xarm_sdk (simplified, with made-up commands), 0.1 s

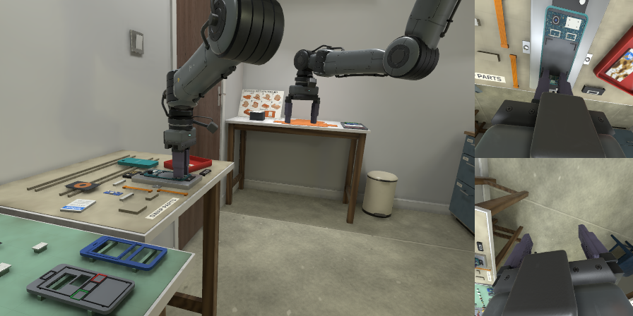R 462 -120 165, 0 0 -100, 0 -100 0, 94. L 292 325 33, 0 0 -100, 86 -51 0, 19. Base. Camera -489 376 268, 94 -26 -24, -25 -97 4
right.set_servo_cartesian([461.8, -120.0, 164.7, 180.0, 0.0, 0.0])
right.set_gripper_position(850)
left.set_servo_cartesian([291.8, 325.4, 32.7, 180.0, -0.3, 59.4])
left.set_gripper_position(170)
base.move(0.0, 0.0, 0.0)

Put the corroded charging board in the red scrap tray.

right.set_servo_cartesian([461.9, -120.3, 164.8, 180.0, 0.0, 0.0])
left.set_servo_cartesian([291.8, 325.6, 32.9, 180.0, -0.3, 59.4])
left.set_gripper_position(0)
base.move(0.0, 0.1, 0.0)
